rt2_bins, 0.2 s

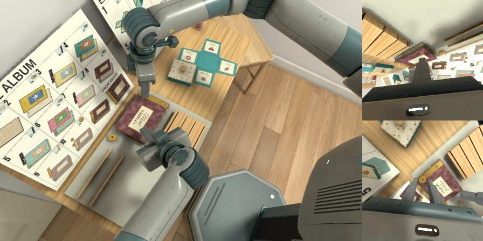R 675 -64 74, 0 0 -100, -69 72 0, 35. L 586 63 74, 64 -30 -71, 43 90 0, 0. Base. Camera 433 277 732, 11 -42 -90, -86 -50 13

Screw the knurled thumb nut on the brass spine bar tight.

0 128 128 126 128 128 128 186 128 128 126 128 128 128 254 128 128 128
